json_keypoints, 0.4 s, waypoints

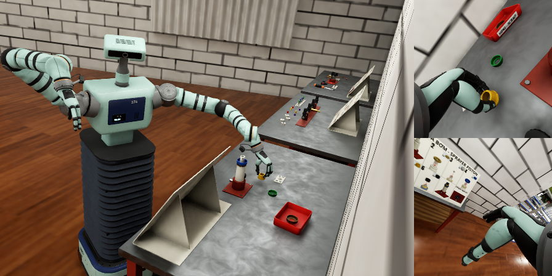R 421 -336 352, 0 0 -100, 100 0 0, 81, tips 13 -10 103, 18 89 104, 3 90 105. L 617 466 41, 0 0 -100, -93 -37 0, 22, tips 13 -19 105, 18 -53 105, 3 -54 106. Base. Camera 1616 -657 850, -72 56 -40, 57 81 10
{"right": {"points": [421.0, -336.6, 472.3, 370.4, -336.5, 352.4, 471.0, -336.5, 352.2], "thumb": [12.6, -10.3, 103.3], "index": [17.8, 89.0, 104.3], "middle": [3.4, 89.6, 105.3]}, "left": {"points": [617.7, 466.0, 160.9, 597.8, 458.3, 40.9, 637.1, 474.0, 40.9], "thumb": [13.0, -18.6, 104.8], "index": [18.2, -53.1, 105.5], "middle": [3.3, -53.9, 105.6]}, "base": [0.0, 0.0, 0.000]}

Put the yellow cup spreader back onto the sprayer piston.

{"right": {"points": [420.5, -336.9, 472.4, 369.8, -336.8, 352.5, 470.4, -336.8, 352.2]}, "left": {"points": [617.7, 437.6, 248.2, 604.6, 435.1, 128.2, 630.5, 440.8, 128.2], "thumb": [14.4, -34.2, 100.6], "index": [17.7, -43.3, 102.5], "middle": [3.3, -47.9, 103.6]}, "base": [-0.1, -0.1, 0.001]}
